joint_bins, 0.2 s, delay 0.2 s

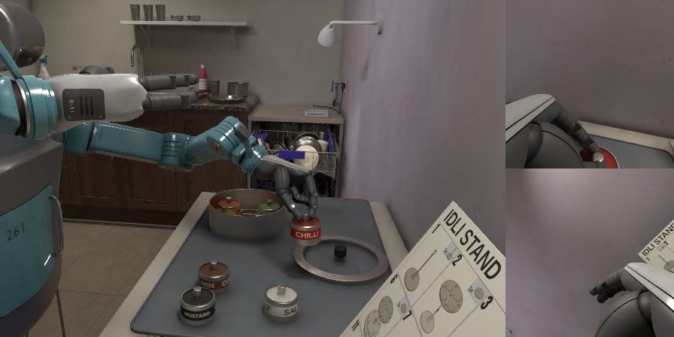R joints 60 52 0 139 -106 61 -58, 445 -158 407, 19 98 9, 98 -18 -10, 96, tips 15 -12 123, 21 106 124, 4 106 125. L joints 82 28 -60 96 -143 65 -78, 674 41 146, 29 -68 -67, -92 -39 0, 2, tips 15 -34 124, 16 -57 125, 7 -44 64. Torso joints 212. Camera 606 -710 456, -4 96 -29, 100 5 2

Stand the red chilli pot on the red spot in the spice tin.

128 128 128 128 128 128 128 255 128 128 128 128 128 128 128 128 128 118 157 135 156 131 130 136 0 128 128 128 128 128 128 128 128 128 128
